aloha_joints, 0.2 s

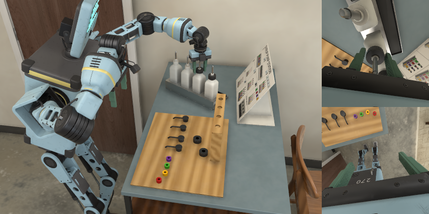R joints 132 41 -68 113 127 -115 85, 318 -181 433, 0 0 -100, 0 -100 0, 110. L joints 124 55 -113 74 -78 86 -46, 542 450 194, 0 0 -100, 89 46 0, 48. Torso joints 482. Base. Camera 741 -1183 1172, -20 77 -60, 97 23 -4
[2.165, 0.955, -1.973, 1.286, -1.355, 1.492, -0.809, 0.43, 2.310, 0.711, -1.192, 1.969, 2.221, -2.010, 1.479, 1.00, 0.482, 0.000, 0.000, 0.000]

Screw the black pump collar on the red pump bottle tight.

[2.171, 0.949, -1.986, 1.279, -1.346, 1.487, -0.333, 0.43, 2.308, 0.711, -1.194, 1.969, 2.219, -2.009, 1.478, 1.00, 0.483, 0.000, 0.000, 0.000]
